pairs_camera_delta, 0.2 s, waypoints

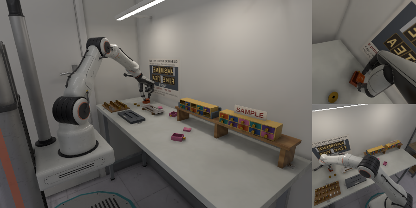R -77 -57 1472, 10 96 25, 65 -25 71, 19, tips 21 38 176, 21 93 178, 9 63 90, -14 60 80, -31 59 73. Base. Camera 405, -4 -96 -28

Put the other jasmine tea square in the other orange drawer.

position x=-5 y=+4 z=+7 rotation rx=+0.0 ry=-0.6 rz=-0.4 grip=-15 thumb thumb_x=-1 thumb_y=+6 thumb_z=-1 index index_x=+2 index_y=-5 index_z=-2 middle middle_x=+0 middle_y=-1 middle_z=+1 ring ring_x=+0 ring_y=+0 ring_z=+0 little little_x=+1 little_y=+0 little_z=+0 | base forward=+0 left=+0 turn_left=+0.0
